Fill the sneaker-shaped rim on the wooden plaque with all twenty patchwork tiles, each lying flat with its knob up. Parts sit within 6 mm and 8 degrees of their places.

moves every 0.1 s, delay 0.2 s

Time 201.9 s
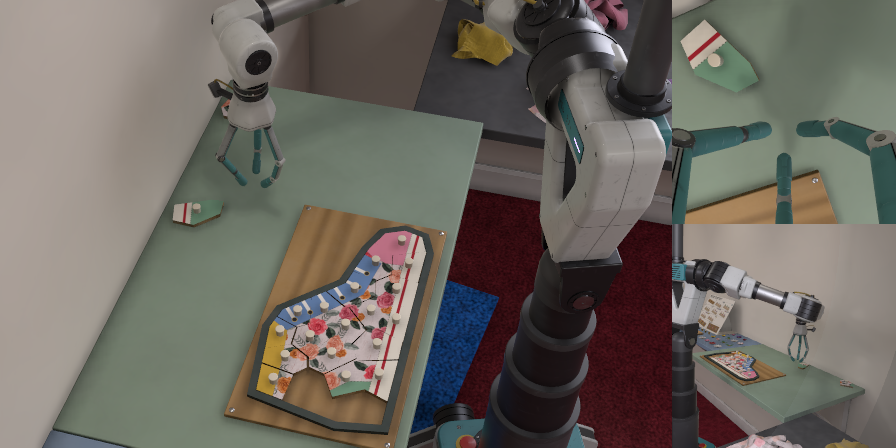C547 R463836599498600500598502518029t500479699i518510700m482511700e539752644

R488503561499558500500
R488503561500558500500
R488503561499558501500
R488503561499556501500
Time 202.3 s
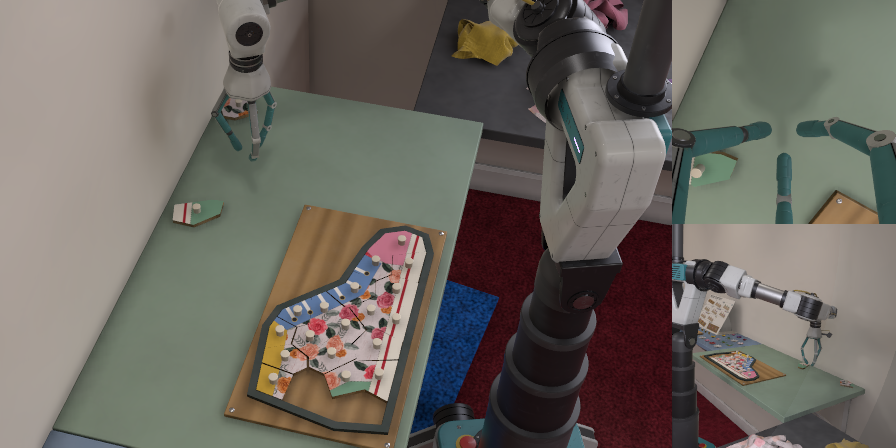C547 R460836617498600500592502460029t500479699i518510700m482511700e543750646

R488504561499551501500
R488504562499544500500
R488504561500533500500
R487504560500522500500
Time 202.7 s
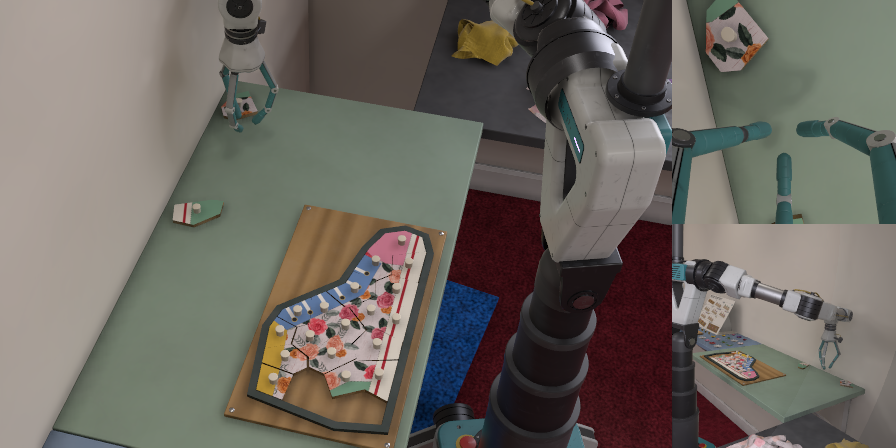C547 R457837637497600500552502414029t500479699i518510700m482511700e544750647

R489504555501512501500
R490506548
R492510536
R494516524
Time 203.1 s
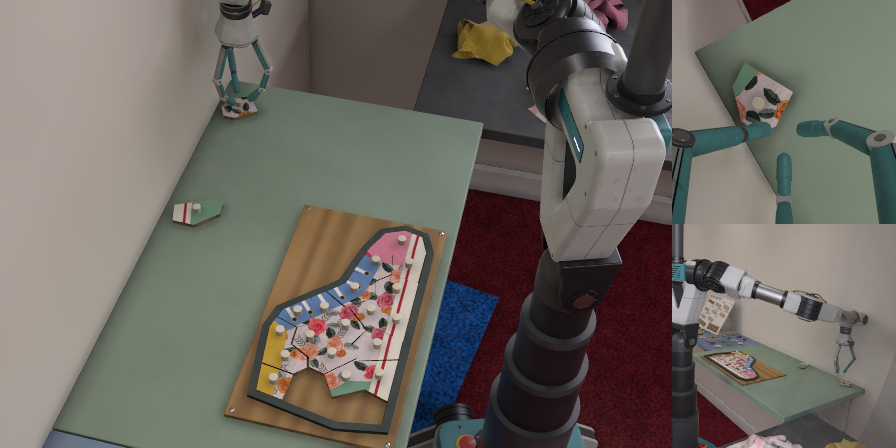C547 R453837658497600500533501406029t500479699i518510700m482511700e541751645

R496519513
R497518507
R498513503
R498508502
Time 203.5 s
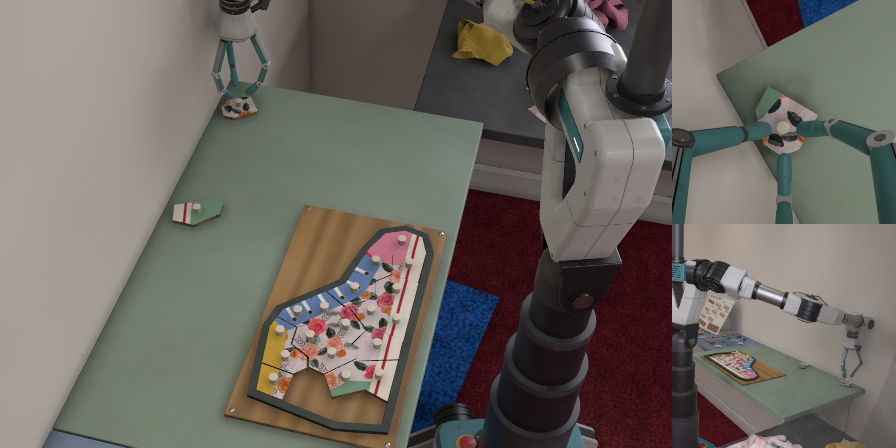C547 R453843662497600501533502406029t500479699i518510700m482511700e538753643

hold
hold
R498510502
R498516502t500502500i498499500m502499500
R498519501t500504499i495497498m506496498
